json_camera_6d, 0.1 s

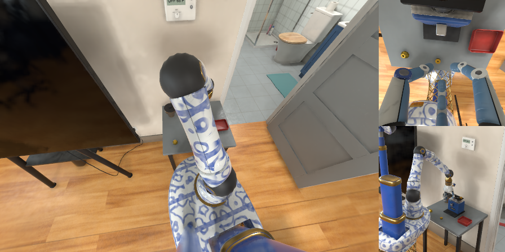R 72 -42 778, -1 56 83, 95 25 -16, 39, tips 0 -27 147, 24 14 147, -24 14 146. Base. Camera 1477, 0 -56 -83
{"arm": {"position": [0.072, -0.042, 0.778], "rotation": [0.300, -0.787, 0.539, 0.954, 0.253, -0.161], "gripper": 0.039, "thumb": [0.000, -0.027, 0.147], "index": [0.024, 0.014, 0.147], "middle": [-0.024, 0.014, 0.146]}, "base": [0.000, 0.000, 0.000]}

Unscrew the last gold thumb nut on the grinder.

{"arm": {"position": [0.080, -0.088, 0.793], "rotation": [0.688, -0.601, 0.408, 0.726, 0.570, -0.384], "gripper": 0.039, "thumb": [0.000, -0.027, 0.147], "index": [0.024, 0.013, 0.146], "middle": [-0.024, 0.014, 0.146]}, "base": [0.000, 0.000, 0.000]}
